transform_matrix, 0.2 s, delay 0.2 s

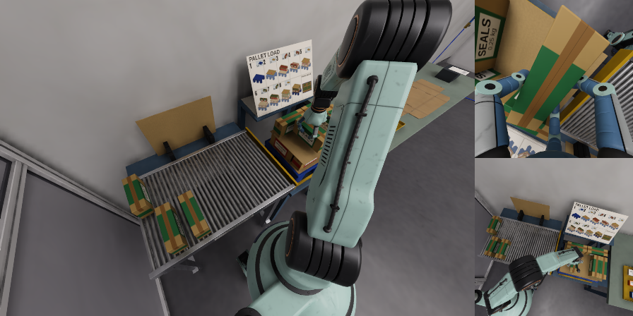R 330 -414 171, 1 -16 -99, 0 99 -16, 57, tips 0 -50 147, 24 17 145, -25 16 145. Base. Head -31 55. Camera 32 172 748, 49 -30 -82, -52 -85 0
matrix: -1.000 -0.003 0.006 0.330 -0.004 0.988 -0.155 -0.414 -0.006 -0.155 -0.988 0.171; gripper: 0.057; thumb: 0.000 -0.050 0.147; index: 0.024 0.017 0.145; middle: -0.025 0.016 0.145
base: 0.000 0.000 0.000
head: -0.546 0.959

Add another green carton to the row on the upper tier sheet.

matrix: -1.000 -0.003 0.007 0.332 -0.005 0.966 -0.257 -0.504 -0.006 -0.257 -0.966 0.161; gripper: 0.041; thumb: 0.000 -0.020 0.140; index: 0.020 -0.003 0.140; middle: -0.021 -0.003 0.140
